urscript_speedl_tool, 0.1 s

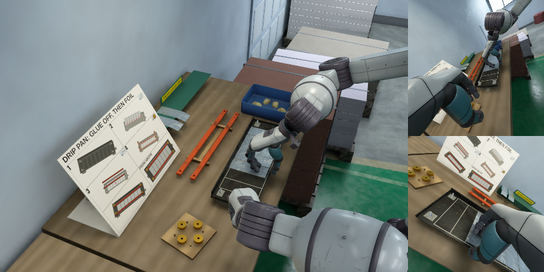R 202 904 926, 11 99 -5, -91 12 40, 35, tips 21 29 153, 30 84 154, 5 86 155. L 97 798 609, -3 98 17, 19 17 -97, 34, tips 21 -31 153, 30 -85 155, 6 -85 154. Base. Camera 962, 0 64 77, 100 0 0

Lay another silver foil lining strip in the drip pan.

speedl(in_tool([0.002, 0.159, -0.020, -0.14, 0.01, 0.01]), a=5) # right
rq_move(179) # right
set_thumb([0.000, 0.000, 0.000]) # right
set_index([0.000, 0.000, 0.000]) # right
set_middle([0.000, 0.000, 0.000]) # right
speedl(in_tool([0.000, 0.000, 0.000, 0.00, 0.00, 0.00]), a=5) # left
rq_move(182) # left
set_thumb([0.000, 0.000, 0.000]) # left
set_index([0.000, 0.000, 0.000]) # left
set_middle([0.000, 0.000, 0.000]) # left
set_base([0.000, 0.000, 0.00])
